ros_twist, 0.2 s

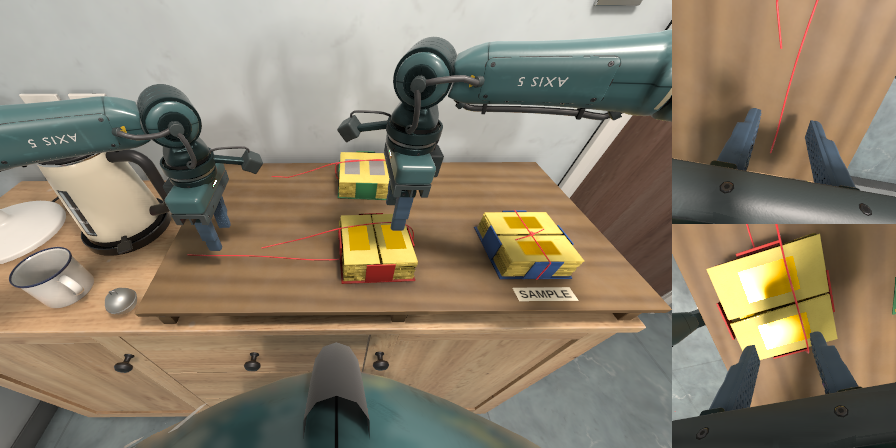R 454 -98 972, 0 1 -100, 100 0 0, 50. L 449 206 925, 0 1 -100, -100 0 0, 44. Base. Head 0 45. Camera 111 0 1284, 71 0 -71, 0 -100 0

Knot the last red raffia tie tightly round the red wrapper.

right_twist: {linear: {x: 0.002, y: -0.002, z: -0.001}, angular: {x: 0.00, y: 0.00, z: 0.00}}
right_gripper: {position: 0.050}
left_twist: {linear: {x: 0.000, y: 0.000, z: 0.000}, angular: {x: 0.00, y: 0.00, z: 0.00}}
left_gripper: {position: 0.044}
cmd_vel: {linear: {x: 0.000, y: 0.000}, angular: {z: 0.00}}
head: {pan: 0.00, tilt: 0.00}
